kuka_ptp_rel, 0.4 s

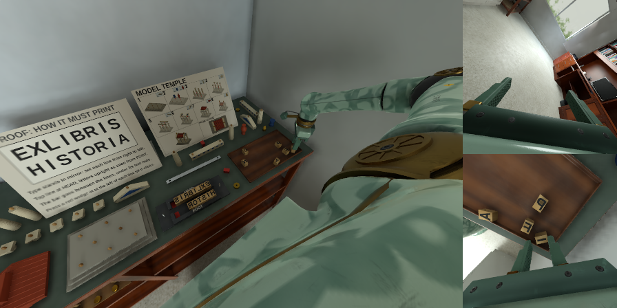R joints 39 91 -66 92 109 -69 -19, 321 -577 853, -2 0 -100, 63 -78 -2, 32. L joints -8 -1 17 53 13 -133 66, -32 376 627, -91 34 -25, 10 75 65, 110. Torso joints 351. Base. Head -38 51. Camera 121 -47 1381, 49 -39 -78, -62 -79 0

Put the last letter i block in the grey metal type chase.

R: PTP_REL {A1 -0.79, A2 -1.67, A3 -0.56, A4 -2.17, A5 -0.86, A6 1.65, A7 -2.28}
